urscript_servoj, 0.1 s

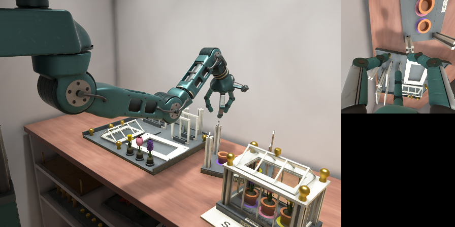R joints -12 64 67 -7 -89 -163, 694 128 199, 5 10 -99, -99 10 -4, 49, tips 0 -33 153, 29 17 153, -28 16 152. Torso joints 585. Base. Camera -73 -664 573, 52 78 -34, 84 -55 2
servoj([-0.2064, 1.1162, 1.1651, -0.1251, -1.5458, -2.8407])
rq_move(170)
set_thumb([0.000, -0.033, 0.153])
set_index([0.029, 0.017, 0.153])
set_middle([-0.028, 0.016, 0.152])
set_torso([0.585])
set_base([0.000, 0.000, 0.0000])

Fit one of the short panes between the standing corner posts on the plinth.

servoj([-0.2864, 1.1196, 1.1157, -0.0938, -1.4826, -2.8519])
set_thumb([0.000, -0.034, 0.152])
set_middle([-0.028, 0.016, 0.153])
set_base([0.000, 0.000, -0.0006])
